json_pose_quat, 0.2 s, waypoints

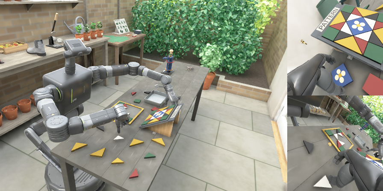R 463 -41 53, 0 0 -100, -39 92 0, 44, tips 15 17 124, 23 77 125, 6 76 125, -10 40 66, -21 39 59. L 653 376 39, 0 0 -100, -84 54 0, 86, tips 15 3 124, 24 -97 125, 6 -97 125, -10 -41 66, -21 -39 59. Base. Camera 960 -853 823, -35 80 -48, 90 43 7
{"right": {"position": [0.463, -0.041, 0.053], "rotation": [0.001, -0.197, 0.980, 0.001], "gripper": 0.044, "thumb": [0.015, 0.017, 0.124], "index": [0.023, 0.077, 0.125], "middle": [0.006, 0.076, 0.125], "ring": [-0.010, 0.040, 0.066], "little": [-0.021, 0.039, 0.059]}, "left": {"position": [0.653, 0.376, 0.039], "rotation": [0.000, 0.481, -0.877, 0.001], "gripper": 0.086, "thumb": [0.015, 0.003, 0.124], "index": [0.024, -0.097, 0.125], "middle": [0.006, -0.097, 0.125], "ring": [-0.010, -0.041, 0.066], "little": [-0.021, -0.039, 0.059]}, "base": [0.000, 0.000, 0.000]}

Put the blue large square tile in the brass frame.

{"right": {"position": [0.477, -0.078, 0.039], "rotation": [-0.001, -0.335, 0.942, 0.003], "thumb": [0.015, 0.018, 0.124], "index": [0.024, 0.077, 0.125], "middle": [0.007, 0.076, 0.125], "ring": [-0.010, 0.041, 0.065]}, "left": {"position": [0.652, 0.376, 0.039], "rotation": [0.001, 0.481, -0.877, 0.001], "index": [0.024, -0.098, 0.125], "little": [-0.022, -0.040, 0.058]}, "base": [0.000, -0.001, 0.000]}
